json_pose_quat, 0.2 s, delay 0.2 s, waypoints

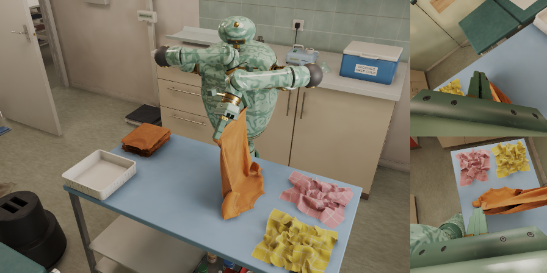R 351 169 332, 13 49 -86, 99 -3 13, 0. L 641 177 333, 63 -9 -77, -61 -67 -42, 3. Base. Camera 1613 669 1001, -75 -41 -52, -48 88 -2
{"right": {"position": [0.351, 0.169, 0.332], "rotation": [0.131, -0.681, -0.684, -0.226], "gripper": 0.000}, "left": {"position": [0.641, 0.177, 0.333], "rotation": [0.095, -0.855, 0.394, -0.324], "gripper": 0.003}, "base": [0.000, 0.000, 0.000]}

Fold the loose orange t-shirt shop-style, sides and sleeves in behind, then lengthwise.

{"right": {"position": [0.353, 0.124, 0.285], "rotation": [0.101, -0.692, -0.695, -0.169]}, "left": {"position": [0.643, 0.133, 0.284], "rotation": [0.071, -0.858, 0.395, -0.321], "gripper": 0.004}, "base": [0.000, 0.001, 0.000]}
